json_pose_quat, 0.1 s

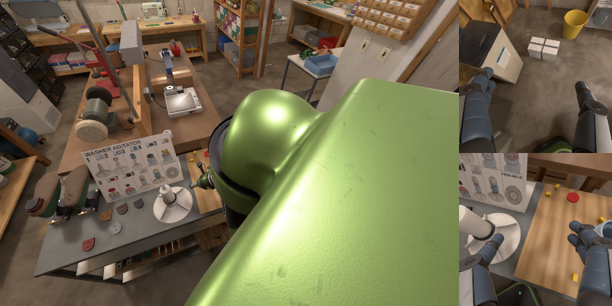R 380 -426 188, 62 -34 -70, -43 -90 6, 105, tips 0 -62 146, 12 61 147, -12 61 147. L 223 659 120, 24 63 -74, 83 -52 -18, 126, tips 0 75 145, 12 -74 147, -12 -74 147. Base. Head -66 50. Camera 62 -69 909, 26 -59 -76, -91 -41 0
{"right": {"position": [0.380, -0.426, 0.188], "rotation": [0.113, 0.903, -0.191, 0.367], "gripper": 0.105, "thumb": [0.000, -0.062, 0.146], "index": [0.012, 0.061, 0.147], "middle": [-0.012, 0.061, 0.147]}, "left": {"position": [0.223, 0.659, 0.120], "rotation": [0.243, -0.830, -0.424, -0.267], "gripper": 0.126, "thumb": [0.000, 0.075, 0.145], "index": [0.012, -0.074, 0.147], "middle": [-0.012, -0.074, 0.147]}, "base": [0.000, 0.000, 0.000], "head": [-1.148, 0.871]}

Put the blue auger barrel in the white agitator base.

{"right": {"position": [0.347, -0.492, 0.208], "rotation": [0.155, 0.864, -0.352, 0.325], "gripper": 0.106}}
